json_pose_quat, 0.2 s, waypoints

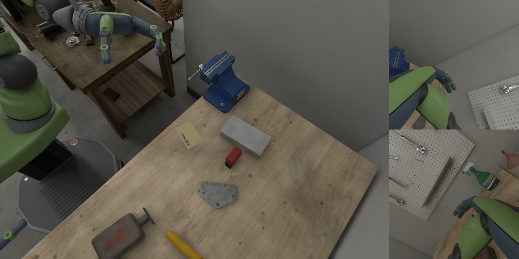R 600 18 225, 31 95 -2, 95 -31 -2, 118, tips 15 -28 141, 23 110 144, 6 110 144. L 499 440 407, 95 -31 2, -31 -93 20, 95, tips 15 16 145, 23 -94 144, 6 -94 144. Camera 838 259 748, -32 34 -88, 73 68 0
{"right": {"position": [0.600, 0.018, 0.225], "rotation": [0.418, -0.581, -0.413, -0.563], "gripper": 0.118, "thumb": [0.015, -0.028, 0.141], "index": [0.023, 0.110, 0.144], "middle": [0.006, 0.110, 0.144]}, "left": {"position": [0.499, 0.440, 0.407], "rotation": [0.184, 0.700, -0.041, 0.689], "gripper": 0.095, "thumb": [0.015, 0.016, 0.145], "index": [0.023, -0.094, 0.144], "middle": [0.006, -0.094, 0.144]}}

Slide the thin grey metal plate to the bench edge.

{"right": {"position": [0.601, 0.018, 0.224]}, "left": {"position": [0.557, 0.470, 0.430], "rotation": [0.116, 0.716, -0.055, 0.686], "gripper": 0.078, "thumb": [0.015, 0.008, 0.143], "index": [0.023, -0.083, 0.144], "middle": [0.006, -0.083, 0.144]}}
